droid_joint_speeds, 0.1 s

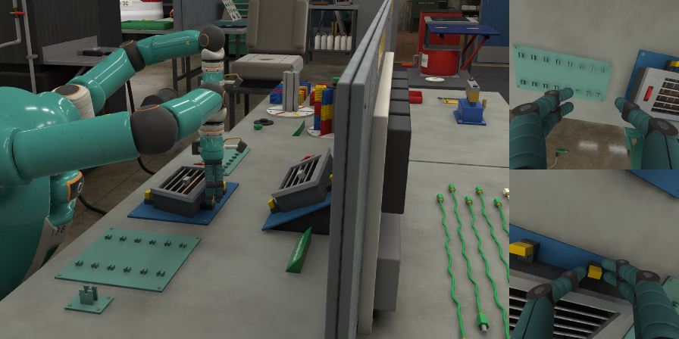R joints 127 25 -78 80 -80 92 -22, 472 93 43, 0 -5 -100, 25 -97 5, 23, tips 0 -20 145, 12 19 146, -12 21 147. L joints 118 105 -71 107 -70 101 -59, 435 400 143, 0 0 -100, -3 -100 0, 60, tips 0 39 145, 12 -38 147, -12 -38 147. Torso joints 373. Base. Camera 663 -1210 554, -6 94 -32, 100 7 0

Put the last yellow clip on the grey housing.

[0.08, 0.29, -0.08, 0.26, 0.14, -0.10, 0.08, 0.76, 0.000, 0.000, 0.000, 0.000, 0.000, 0.000, 0.000, -0.002, -0.010, -0.01, -0.03, -0.01, -0.01, -0.01, 0.00, 0.01, 0.52, 0.000, 0.000, 0.000, 0.000, 0.000, 0.000, 0.000, 0.000, 0.000, 0.003, 0.000, 0.000, 0.00]
